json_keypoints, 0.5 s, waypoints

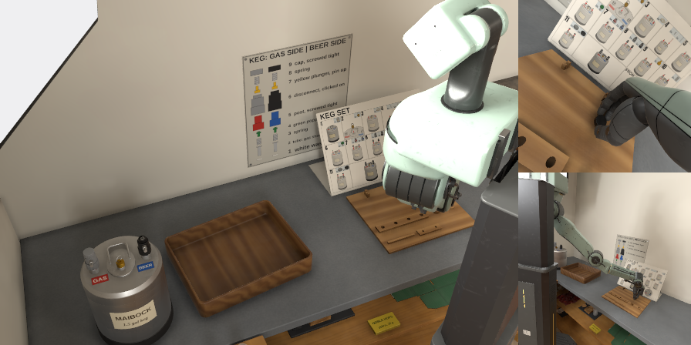R 319 -641 791, 0 0 -100, 91 -41 0, 21, tips 19 33 148, 31 74 150, 8 73 150, -13 50 71. Base. Camera -234 819 2115, 51 -58 -64, -76 -64 -3
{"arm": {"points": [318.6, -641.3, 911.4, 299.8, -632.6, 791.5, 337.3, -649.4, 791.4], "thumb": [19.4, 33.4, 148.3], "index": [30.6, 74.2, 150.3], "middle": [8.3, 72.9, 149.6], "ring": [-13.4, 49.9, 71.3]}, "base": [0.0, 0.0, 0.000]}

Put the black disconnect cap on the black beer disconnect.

{"arm": {"points": [318.6, -641.1, 962.1, 306.5, -635.6, 842.2, 330.5, -646.3, 842.1], "thumb": [20.2, 37.4, 147.4], "index": [30.0, 71.2, 149.6], "middle": [8.2, 71.5, 149.0], "ring": [-13.4, 49.8, 71.4]}, "base": [0.2, 0.1, 0.000]}
